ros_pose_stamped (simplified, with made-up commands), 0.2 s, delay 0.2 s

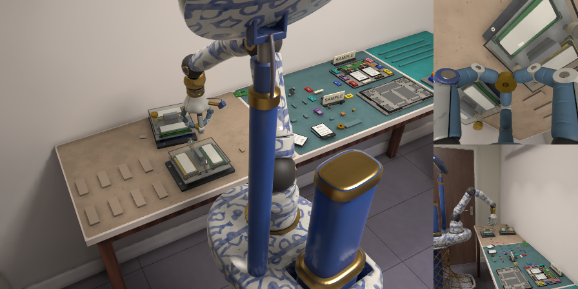R 492 -24 125, 0 -1 -100, -17 99 -1, 24, tips 0 -20 132, 18 10 131, -17 10 131. Base. Camera -546 564 1046, 65 -41 -64, -56 -83 -4
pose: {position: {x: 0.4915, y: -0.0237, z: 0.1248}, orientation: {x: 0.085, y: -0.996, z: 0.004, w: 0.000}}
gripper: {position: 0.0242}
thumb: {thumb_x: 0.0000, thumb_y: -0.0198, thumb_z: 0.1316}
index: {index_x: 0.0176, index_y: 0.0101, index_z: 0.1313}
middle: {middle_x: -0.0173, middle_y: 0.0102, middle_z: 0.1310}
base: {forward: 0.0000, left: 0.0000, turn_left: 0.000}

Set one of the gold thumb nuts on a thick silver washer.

pose: {position: {x: 0.4934, y: 0.0127, z: 0.1201}, orientation: {x: 0.189, y: -0.982, z: -0.002, w: 0.000}}
gripper: {position: 0.0094}
thumb: {thumb_x: 0.0000, thumb_y: -0.0162, thumb_z: 0.1302}
index: {index_x: 0.0138, index_y: 0.0075, index_z: 0.1287}
middle: {middle_x: -0.0130, middle_y: 0.0076, middle_z: 0.1286}
base: {forward: 0.0000, left: 0.0001, turn_left: 0.000}
